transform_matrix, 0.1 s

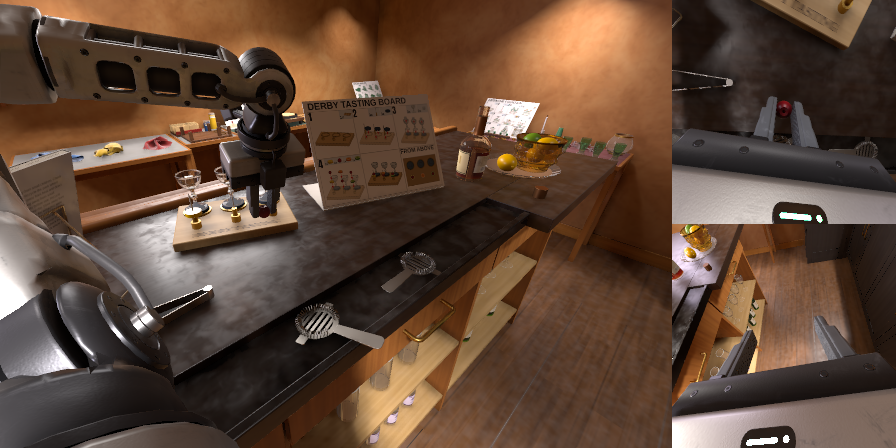R 531 -232 246, 84 12 -53, 14 -99 0, 76. L 313 485 155, 5 34 -94, 99 -17 -1, 20. Base. Head 48 30. Camera 102 67 383, 58 64 -50, 74 -67 0
right matrix: 0.526 0.136 0.839 0.531 0.072 -0.991 0.116 -0.232 0.847 0.000 -0.531 0.246; gripper: 0.076
left matrix: 0.163 0.985 0.051 0.313 0.925 -0.171 0.338 0.485 0.342 -0.007 -0.940 0.155; gripper: 0.020
base: 0.000 0.000 0.000
head: 0.836 0.523

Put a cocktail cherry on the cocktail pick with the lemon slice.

right matrix: 0.525 0.136 0.840 0.530 0.072 -0.991 0.115 -0.232 0.848 0.000 -0.530 0.247
left matrix: 0.163 0.985 0.053 0.312 0.925 -0.171 0.338 0.485 0.342 -0.006 -0.940 0.155; gripper: 0.018
base: 0.008 0.000 0.001
head: 0.834 0.523
